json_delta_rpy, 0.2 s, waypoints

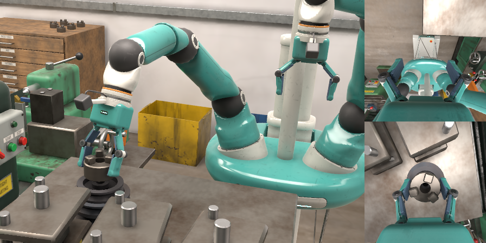R 682 -351 106, 39 -10 -91, -24 -97 0, 65. L 439 33 234, 0 0 -100, 0 -100 0, 96. Camera 1441 31 510, -91 -25 -34, -28 96 4

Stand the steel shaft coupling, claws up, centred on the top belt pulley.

{"right": {"position": {"x": -1.3, "y": 0.0, "z": 3.1}, "grip": 0.58}, "left": {"position": {"x": -0.5, "y": 0.3, "z": 0.2}, "rotation": {"roll": 0.0, "pitch": -0.1, "yaw": 0.0}}}
